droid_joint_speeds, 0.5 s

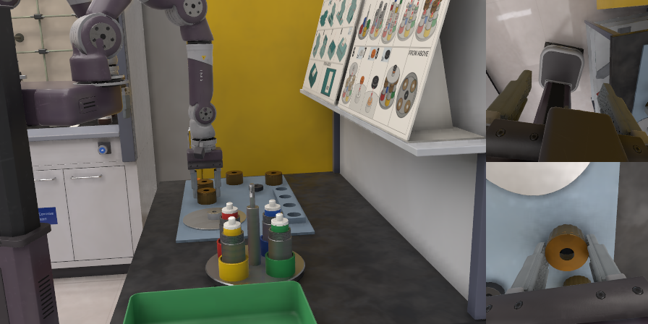R joints 43 33 69 79 10 -1 -76, 252 -367 36, -1 0 -100, -39 92 1, 52. L joints -28 37 11 103 0 29 28, 413 4 231, 0 0 -100, 0 -100 0, 94. Torso joints 892. Base. Camera -1024 -873 442, 93 29 -23, 29 -96 -4

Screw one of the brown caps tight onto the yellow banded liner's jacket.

[0.11, -0.16, -0.19, 0.36, -0.05, -0.01, -0.09, 0.55, 0.00, 0.00, 0.00, 0.01, 0.00, 0.00, 0.00, 0.00, 0.000, 0.000, 0.000, 0.000]
